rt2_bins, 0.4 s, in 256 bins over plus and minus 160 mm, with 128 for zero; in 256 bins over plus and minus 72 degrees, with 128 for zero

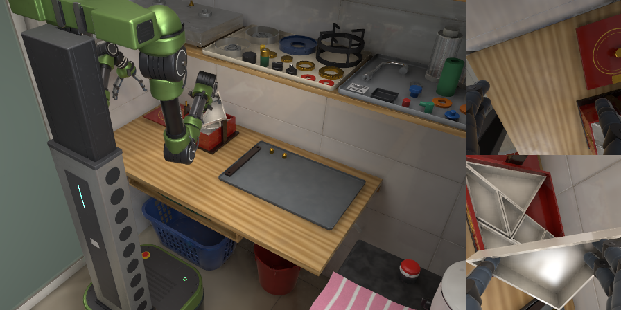R 530 -34 196, 65 23 -72, 76 -16 63, 110, tips 0 -64 147, 12 68 147, -12 59 149. L 402 344 237, 0 0 -100, 91 -41 0, 126, tips 0 75 145, 12 -74 147, -12 -74 147. Base. Camera -796 -1097 1183, 66 47 -59, 57 -82 -1

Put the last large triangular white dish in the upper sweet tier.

0 106 173 137 141 172 95 0 128 128 128 128 128 128 128 128 128 128 128 128 128 128 128 0 128 128 128 128 128 128 128 128 128 128 128 128
